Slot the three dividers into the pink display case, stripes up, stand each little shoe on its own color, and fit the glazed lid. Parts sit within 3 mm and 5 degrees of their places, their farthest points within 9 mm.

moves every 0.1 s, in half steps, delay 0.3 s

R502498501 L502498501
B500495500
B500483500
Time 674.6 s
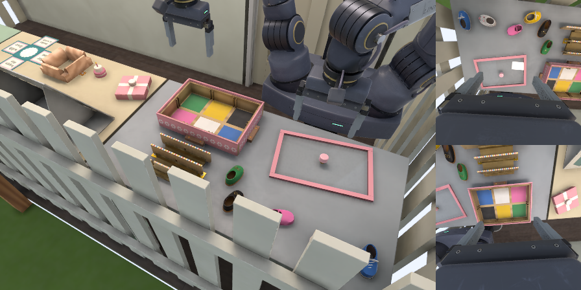C550 R475610429500600500412500548110e524544489 L551617361500600500412500548110e621546393

B499468500
B499455500
B499447500
B499445501
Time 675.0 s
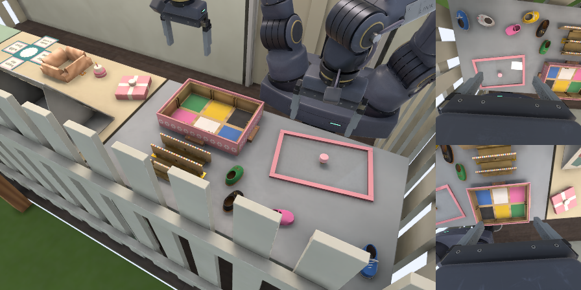C550 R471609431500600500412500548110e522544491 L548617362500600500412500548110e618546395

B499448501
B500458500
B500472500
L509500498 B500488500
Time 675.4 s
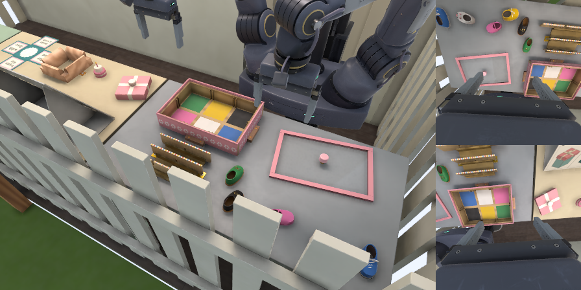C550 R451610442500600500412500548110e503544501 L527617374500600500412500548110e600546405

hold
hold
hold
hold
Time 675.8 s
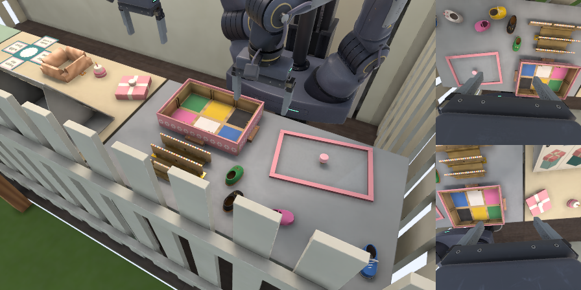C550 R442610447500600500412500548110e492544508 L518617379500600500412500548110e589546412

hold
hold
R504498501
hold
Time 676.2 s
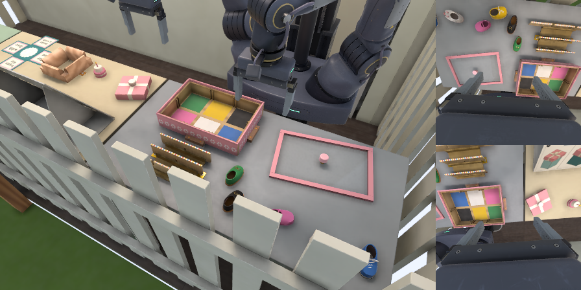C550 R442610447500600500412500548110e492544507 L519617379500600500412500548110e589546412

hold
R504506491500494500460
R506514477500486500460
R508528453499472502460
R511542433499458502500
R516554415500448500500
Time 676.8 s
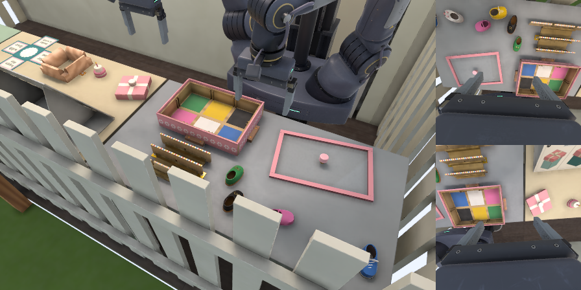C550 R442610447500600500411500546110e492544507 L519617379500600500412500548110e589546412

R519562402500440500460
R518564399498440499460
R518564397498438499460
R518564397498438501460
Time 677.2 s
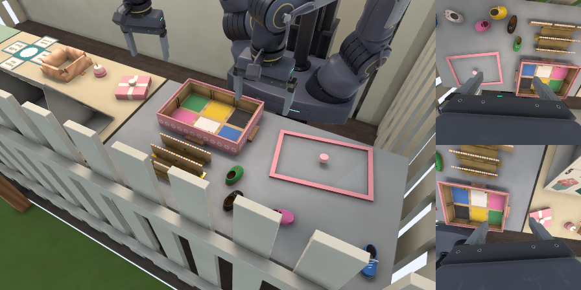C550 R444619432500600500402500519082e485545498 L519617379500600500412500548110e589546412

R519566395498436501464
R517564395499436502500
R516564397499438502500
R516564399498440499500
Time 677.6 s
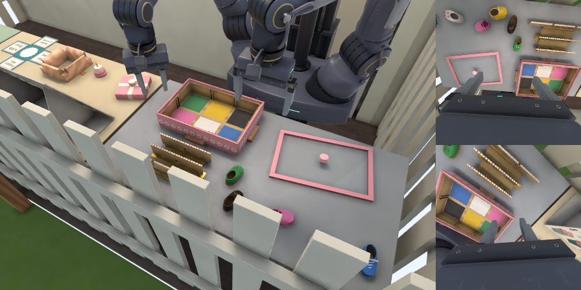C550 R448634410500600500404500473042e475550480 L519617379500600500412500548110e589546412

R515566401498440499500
R515564411498446501500
R512560431498458501500
R507550458499474502500
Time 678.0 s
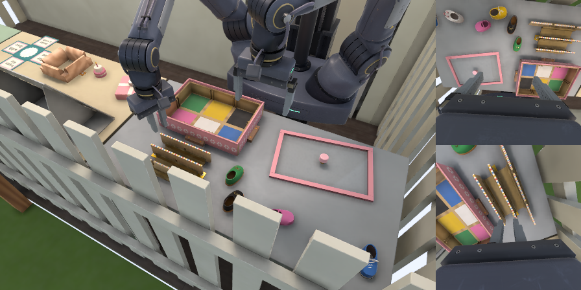C550 R450646391500600501422500437020e467561459 L519617379500600500412500548110e589546412

R502536484499490502500
R501518496
R499504502498500499500
hold
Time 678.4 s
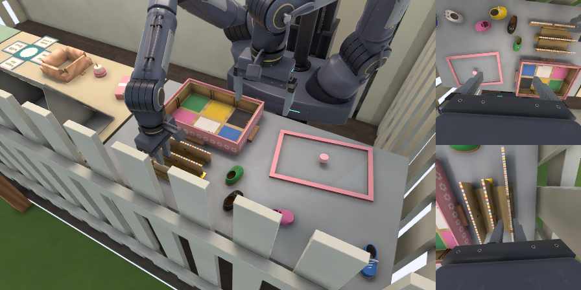C550 R453661372500600501451500413020e465573444 L519617379500600500412500548110e589546412

hold
hold
hold
R501496502
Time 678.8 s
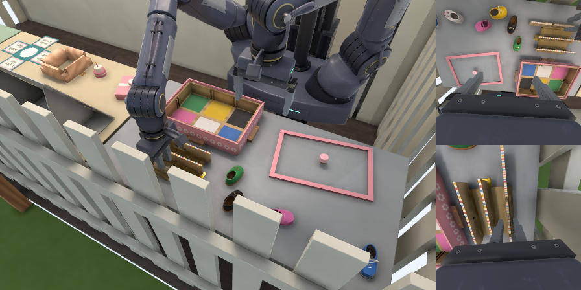C550 R453664372500600500452500412020e465575444 L519617379500600500412500548110e589546412

R503496503
hold
hold
hold
R502514501
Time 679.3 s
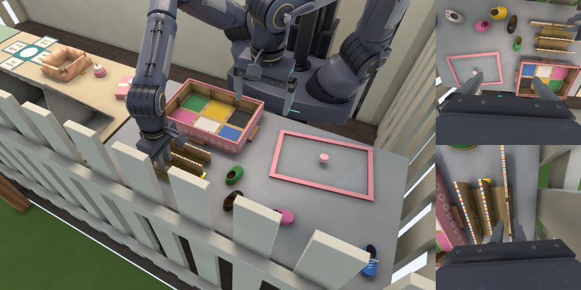C550 R453664372500600500452500412020e465574444 L519617379500600500412500548110e589546412

R504528499
R504538501
R502534501
R499520502
hold
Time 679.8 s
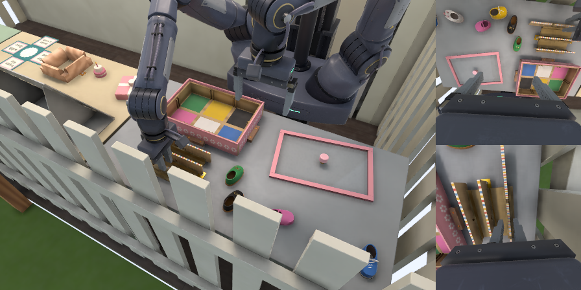C550 R453667372500600500452500412020e464576443 L519617379500600500412500548110e589546412

R502498501
R502498501500500500480
hold
hold
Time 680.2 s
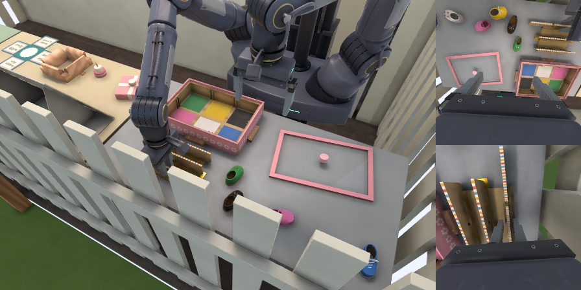C550 R453672372500600500452500412020e464578441 L519617379500600500412500548110e589546412

hold
hold
hold
hold
hold
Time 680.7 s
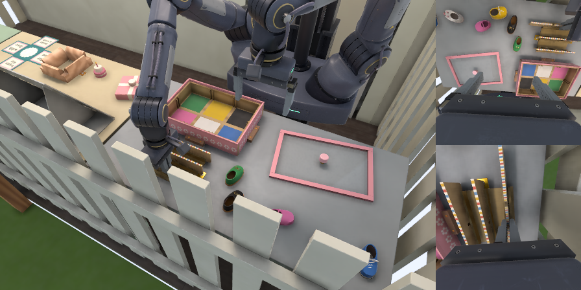C550 R453672372500600500452500412004e464578441 L519617379500600500412500548110e589546412

R502482501
R502460501
R502434501
R504418507
R517428529
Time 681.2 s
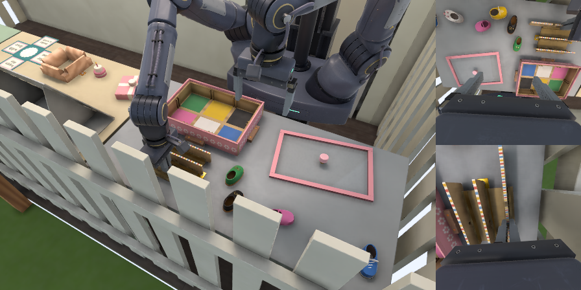C550 R453671372500600500452500412004e464577442 L519617379500600500412500548110e589546412

R531454556
R546474584
R555488605502500501500
R561496615
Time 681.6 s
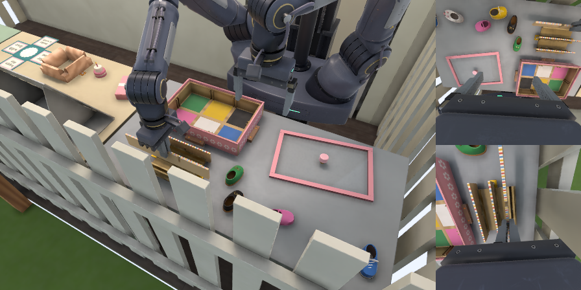C550 R456655376500600500452500412004e466570447 L519617379500600500412500548110e589546412

R564498620
R566500620
R563500617
R560506613
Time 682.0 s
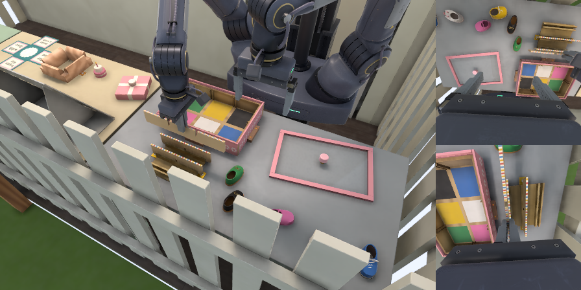C550 R468653398499600500452500412004e470557464 L519617379500600500412500548110e589546412

R554510603
R539516572
R524518541
R510512517
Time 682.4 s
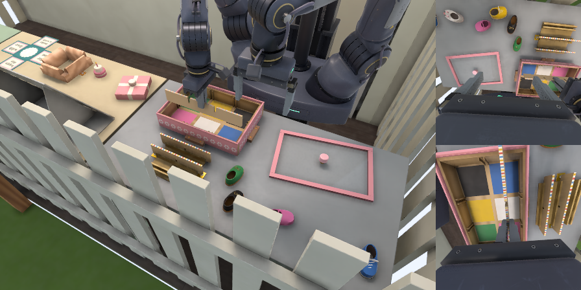C550 R481654422499600500452500412004e478548483 L519617379500600500412500548110e589546412

hold
R501498502
hold
hold
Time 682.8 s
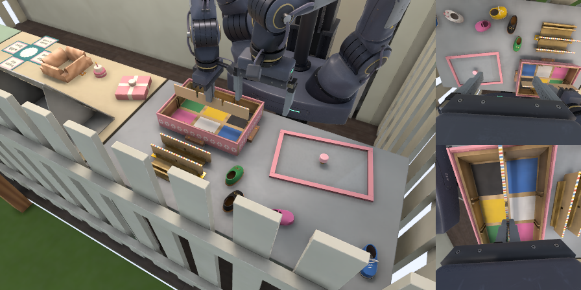C550 R485657430500600500452500412004e481546489 L519617379500600500412500548110e589546412

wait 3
R502506501
R504514501
R504520501
R502524501
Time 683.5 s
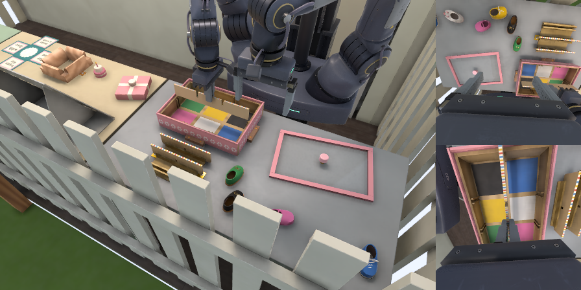C550 R485657430500600500452500412004e481546489 L519617379500600500412500548110e589546412

R501532502498500499500
R501542502
R501544502
R502540501
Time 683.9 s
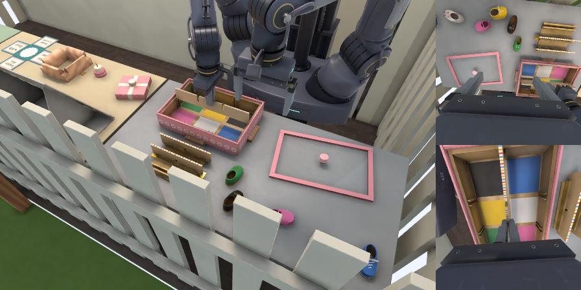C550 R485661430500600501452500412004e479547485 L519617379500600500412500548110e589546412

R502532501
R501520502
R501510502
hold
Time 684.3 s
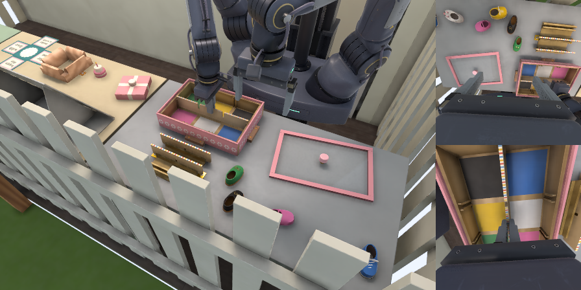C550 R485670430500600500452500412004e476550478 L519617379500600500412500548110e589546412

hold
R502504501
R502502501500500500516
hold
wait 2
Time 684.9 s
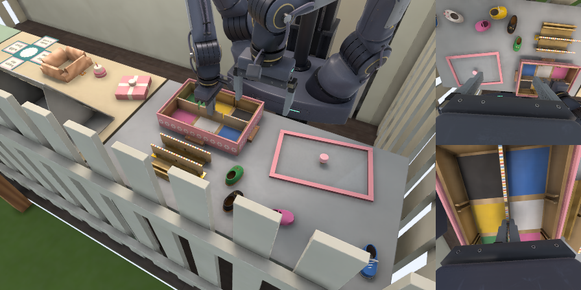C550 R485672430500600500452500412004e475551476 L519617379500600500412500548110e589546412

R501494502
R501480502
R500464500
R497450489
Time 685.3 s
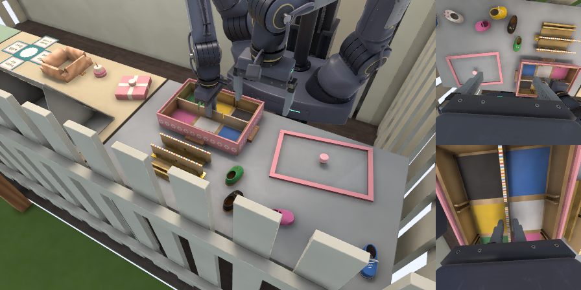C550 R485672430500600500452500412020e475551476 L519617379500600500412500548110e589546412

R491444473
R478454441
R466472407
R457486386
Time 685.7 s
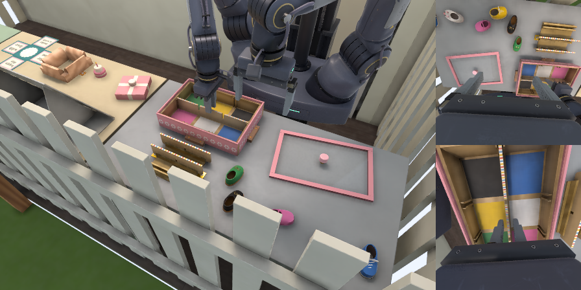C550 R485667430500600499452500412020e477549481 L519617379500600500412500548110e589546412

R457496386
R460506392
R466514409499500502500e473546427
R478522441
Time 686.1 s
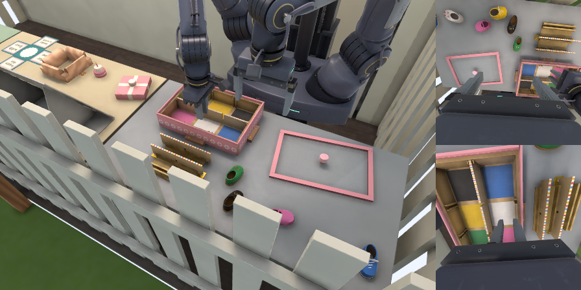C550 R479659414500600500452500412020e474552473 L519617379500600500412500548110e589546412

R490526477
R499518496
hold
hold
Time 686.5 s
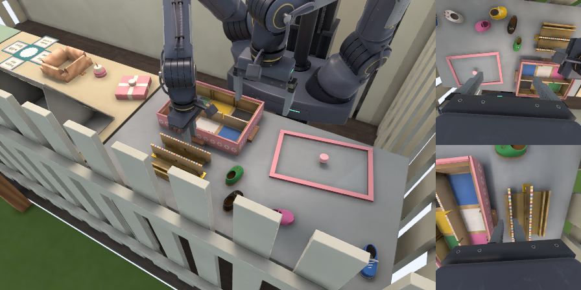C550 R470662392500600500452501412020e469561458 L519617379500600500412500548110e589546412

hold
R500514500
R498530499
R499538502
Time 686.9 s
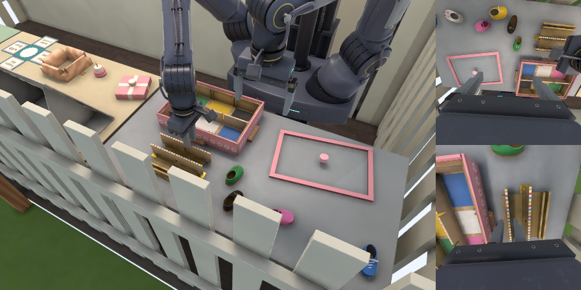C550 R470664391500600500452500412020e468562457 L519617379500600500412500548110e589546412

R501534502
R501520502
hold
hold
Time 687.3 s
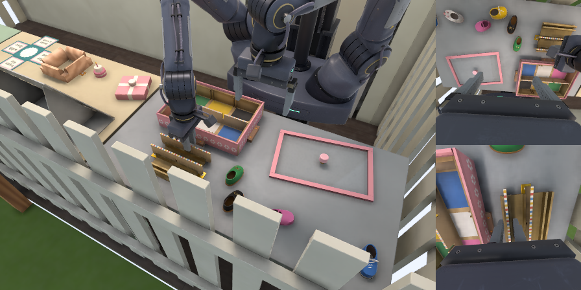C550 R469669391500600500452500412020e467564454 L519617379500600500412500548110e589546412

R501498502500500500480
hold
R502498501
hold
hold
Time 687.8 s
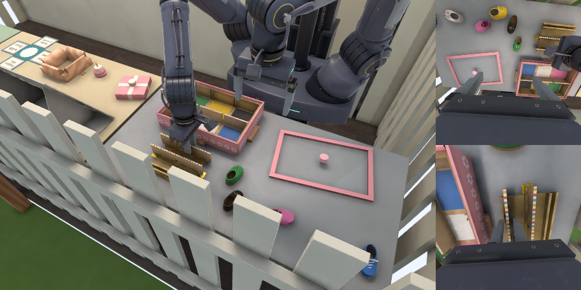C550 R469672391500600500452500412020e467565453 L519617379500600500412500548110e589546412

hold
hold
hold
R501484502
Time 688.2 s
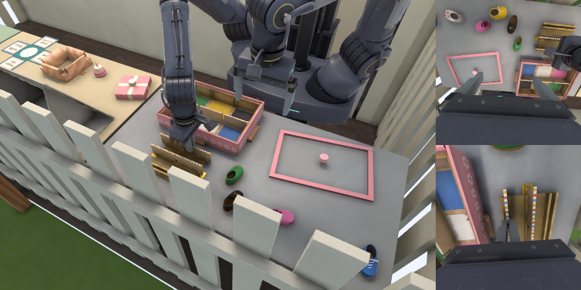C550 R470672391500600500452500412004e467565453 L519617379500600500412500548110e589546412

R501464502
R502440501
R504424501500502500500
R508430508500512500500
R516448519500526500500
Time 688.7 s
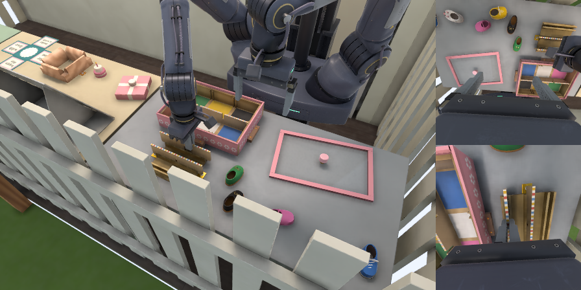C550 R469669391500600500452500412004e467564455 L519617379500600500412500548110e589546412

R526470534500548500500
R536484544500566500500
R541494550500574500500
R541498550500576500500
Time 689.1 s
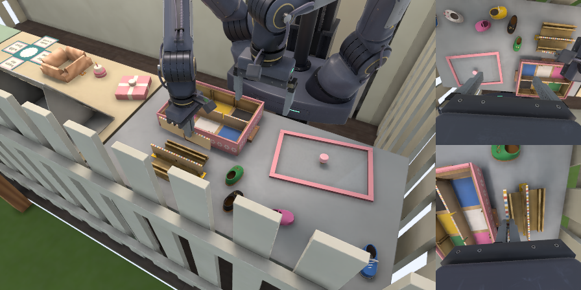C550 R471655393500600500444500417004e471558461 L519617379500600500412500548110e589546412

R541500550500576500500
R541500550501578498500
R540500552501580498500
R540500552500578500500
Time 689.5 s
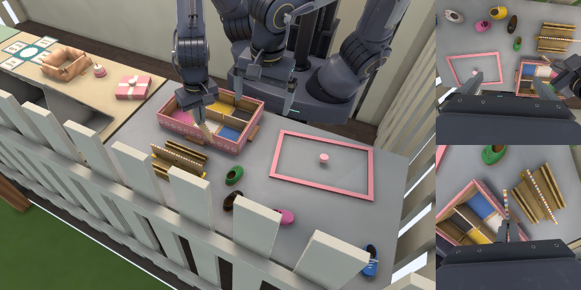C550 R479653403499600499410499457004e477551468 L519617379500600500412500548110e589546412

R539504547500572500500
R535510542500564500500
R524516529500544500500
R514518518501524498500
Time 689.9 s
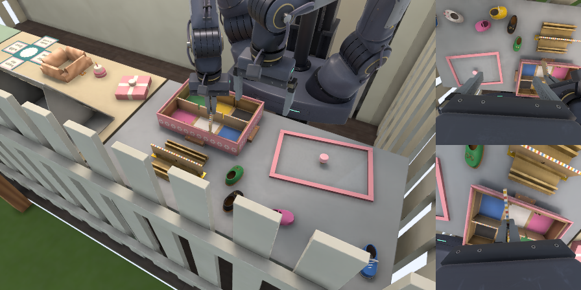C550 R488654413500600499401500513004e483547475 L519617379500600500412500548110e589546412

R506510508501512498500
hold
R502498501
hold
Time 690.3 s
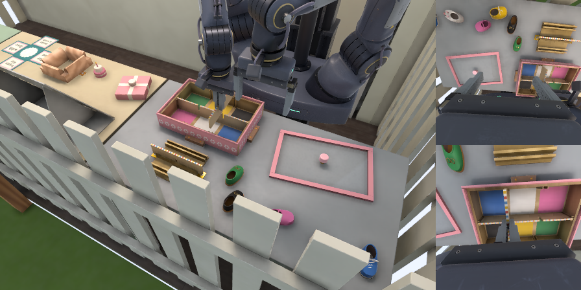C550 R493656420499600500411500545004e486545478 L519617379500600500412500548110e589546412

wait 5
R499508502
R499516502
R499520502
R500522500
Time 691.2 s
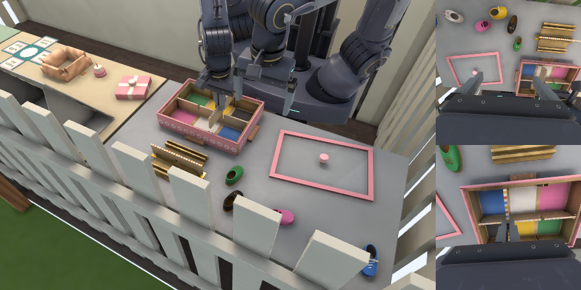C550 R493657420500600500412500548004e486545477 L519617379500600500412500548110e589546412

R502532501
R501542502
R501544502
R502540501
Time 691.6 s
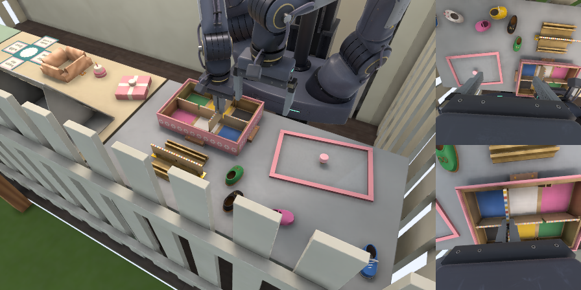C550 R493662420500600500412500548004e485546474 L519617379500600500412500548110e589546412

R500530500
R501522502
R501510502
R501508502
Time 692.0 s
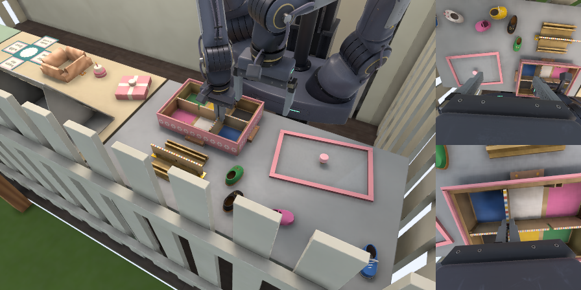C550 R493670420500600500412500548004e484549466 L519617379500600500412500548110e589546412

hold
hold
R501504502
R501502502499500502516
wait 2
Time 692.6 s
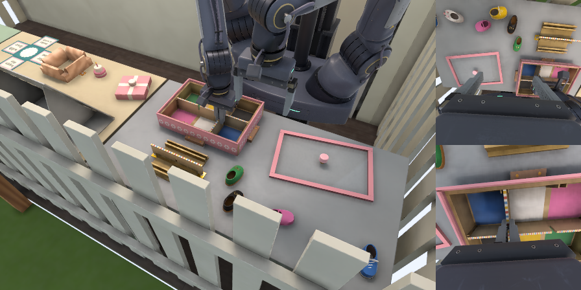C550 R493672420500600500412500548004e484549464 L519617379500600500412500548110e589546412

hold
hold
hold
R502494501
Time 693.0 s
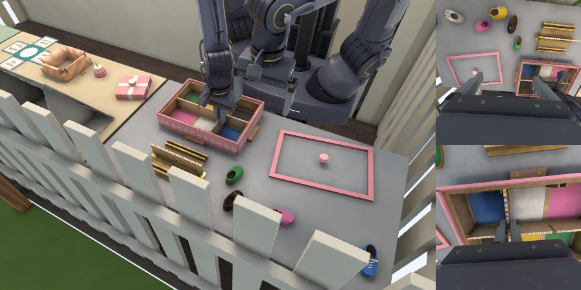C550 R493673420500600500412500548016e484549464 L519617379500600500412500548110e589546412

R502484501
R500470500500498500500
R498452499500496500500
R496442493500490500500
